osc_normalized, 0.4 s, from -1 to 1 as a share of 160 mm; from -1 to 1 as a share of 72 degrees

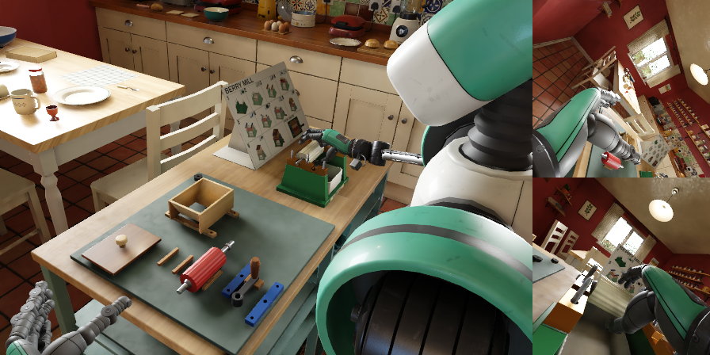R 500 -617 118, 72 -1 -69, 69 -2 72, 70, tips 15 4 125, 24 89 125, 6 89 125, -10 41 66, -22 39 60. L 410 279 322, 31 -95 8, -95 -30 12, 96, tips 15 12 123, 21 -106 124, 4 -106 125, -13 -107 122, -28 -104 102. Base. Camera 38 479 738, 42 -74 -52, -85 -52 5

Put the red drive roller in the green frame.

[-0.052, -0.001, 0.065, 0.000, 0.000, 0.000, -0.47, 0.000, 0.000, 0.000, 0.000, 0.000, 0.000, 0.000, 0.000, 0.000, 0.000, -0.006, 0.004, 0.000, 0.000, 0.000, 0.000, 0.000, 0.000, 0.000, 0.000, 0.000, -1.00, 0.000, 0.000, 0.000, 0.000, 0.000, 0.000, 0.000, 0.000, 0.000, 0.000, 0.000, 0.000, 0.000, 0.000, 0.000, 0.000, 0.000, 0.000]
